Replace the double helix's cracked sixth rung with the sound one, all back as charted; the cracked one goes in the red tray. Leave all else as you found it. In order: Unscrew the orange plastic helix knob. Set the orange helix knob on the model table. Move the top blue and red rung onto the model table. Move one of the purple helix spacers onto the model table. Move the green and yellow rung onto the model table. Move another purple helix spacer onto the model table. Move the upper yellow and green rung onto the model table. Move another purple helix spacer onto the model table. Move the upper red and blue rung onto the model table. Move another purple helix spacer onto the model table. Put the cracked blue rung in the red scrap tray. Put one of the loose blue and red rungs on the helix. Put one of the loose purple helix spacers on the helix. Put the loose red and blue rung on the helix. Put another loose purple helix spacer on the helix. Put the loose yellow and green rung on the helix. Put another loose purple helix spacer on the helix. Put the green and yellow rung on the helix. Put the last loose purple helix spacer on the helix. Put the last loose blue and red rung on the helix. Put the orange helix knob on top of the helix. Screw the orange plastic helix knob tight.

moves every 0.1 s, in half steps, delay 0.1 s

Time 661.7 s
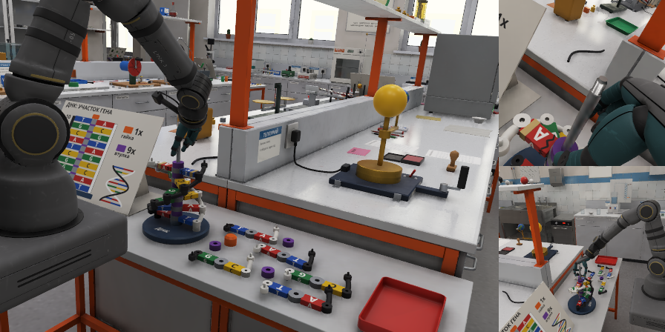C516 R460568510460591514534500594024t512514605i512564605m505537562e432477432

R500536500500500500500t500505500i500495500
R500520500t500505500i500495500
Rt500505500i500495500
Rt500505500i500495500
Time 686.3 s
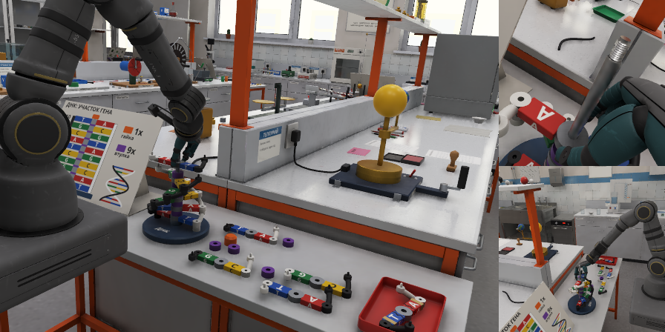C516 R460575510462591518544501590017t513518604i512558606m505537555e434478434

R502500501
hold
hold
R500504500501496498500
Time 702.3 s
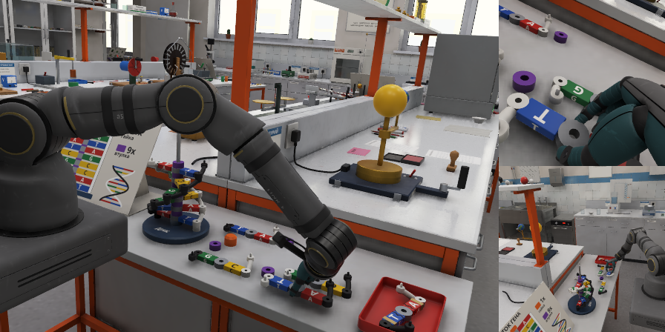C516 R533613439464591521551500586016t513519604i513559605m505537560e479523416

R460358546499480502500t500510498i501489498
R438368571499470502500t500511498i501488498m500500497
R423378589502464501500t500512497i501488497
R414386600502462501500m500500498
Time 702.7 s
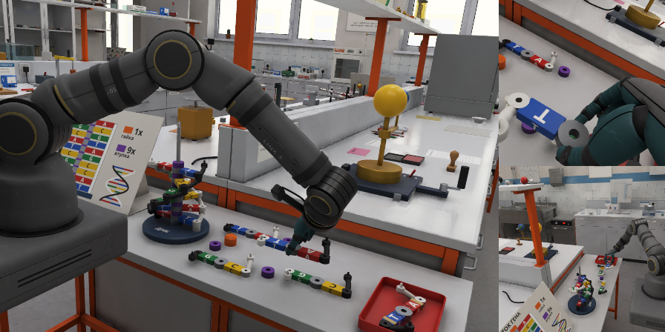C516 R528592445463591518544500590016t513519604i513559605m505537557e472507420

R413388603501464503500t501512497m500500498
R414386604499470502500
R417384603499478502500
R419382604499486502500m500501499
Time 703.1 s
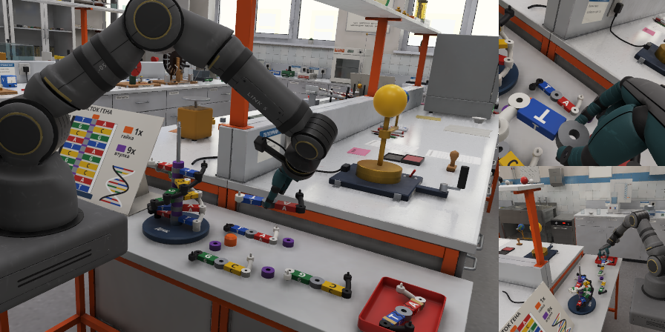C516 R515575460460591511527500596016t513519604i513558605m505537554e462493426

R421382603
R421384603
R419388604502496501500
R410400609502492501500
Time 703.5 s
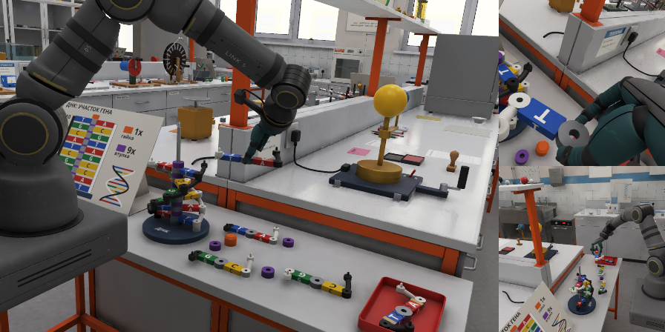C516 R502556476459591508521501598016t513519604i513558605m505538553e449483429

R402414612502488501500
R390438615500480500500
R382458614500474500500
R380482608500468500500
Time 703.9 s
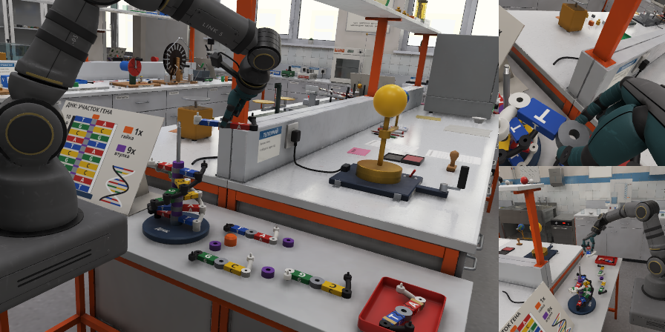C516 R487542493459591506515500599016t513519604i513558605m505538553e438478430

R384500598502468501500
R404508578501472503500
R428510558502478501500
R456508535500486500500
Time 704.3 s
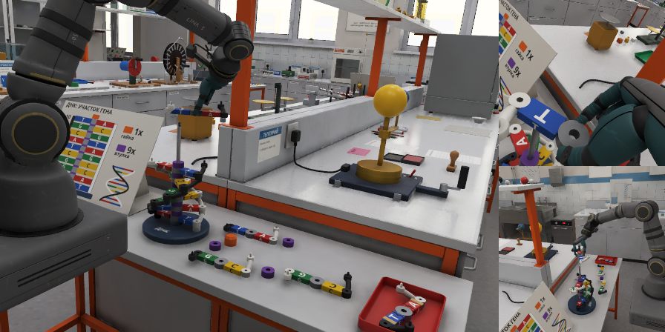C516 R469540508458591499499500600016t513519604i513558605m505538553e435478433

R479504517500492500500
hold
R499500502
hold
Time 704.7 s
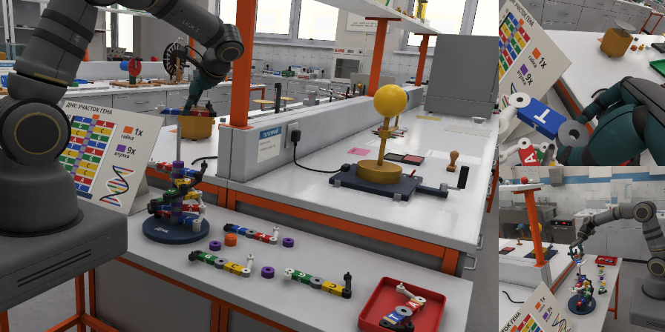C516 R463542513459591496492500600016t513519604i513558605m505538553e435478435

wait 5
R503498499
hold
hold
R491506491500494500500
R479512484502488501500
R479518484503486499500
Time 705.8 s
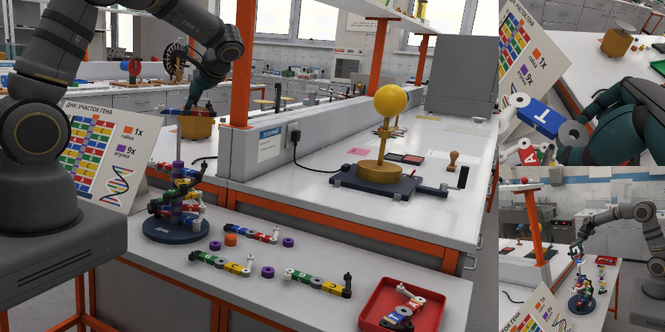C516 R463542512458591496492500600016t513519604i513558605m505538553e435478435

R483522488
R494528495
R496534498
R500546500
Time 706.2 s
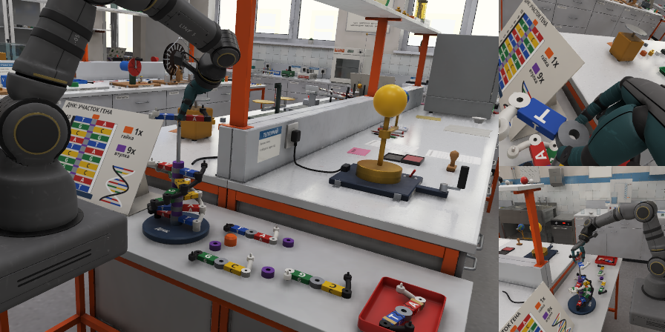C516 R460545510459591495486499599016t513519604i513558605m505538553e435478434

R500560500
R500580500
R502594501
R503594499
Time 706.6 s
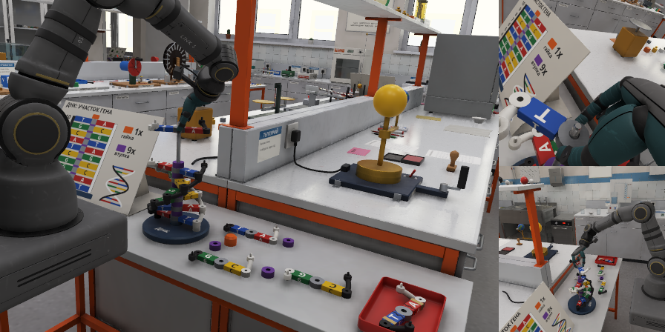C516 R460554510459591495486499599016t513519604i513558605m505538553e437479436

R503582499
R501554498t500510498i502490498m500500499
Rt499509498i501491498
R500510500t499505499i501495499
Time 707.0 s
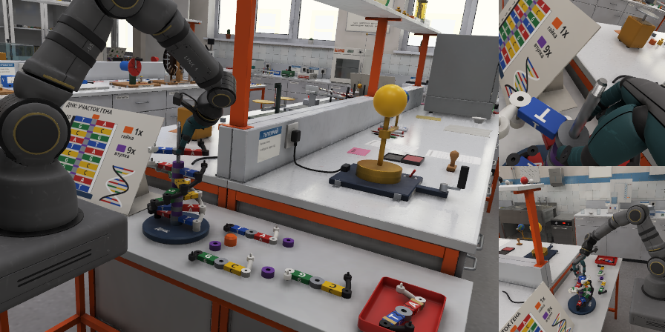C516 R460567510459591495486499599016t513519604i513558605m505538553e442483439

Rm500500501
Rm500500502
hold
hold
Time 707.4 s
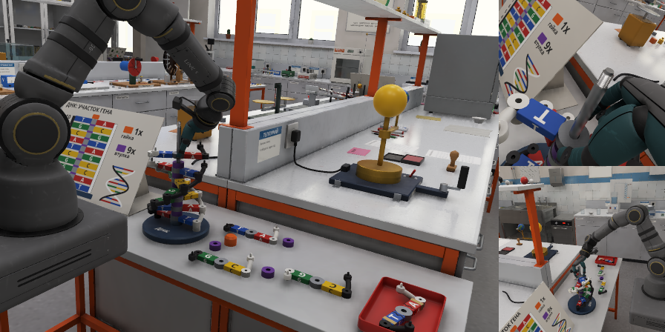C516 R460568510459591495486499599017t512519604i513559605m505538553e442483440

R501504498498504499500
R501510498496506498500
R502514501496506498500
R502514501t500504499i500495499m500500501
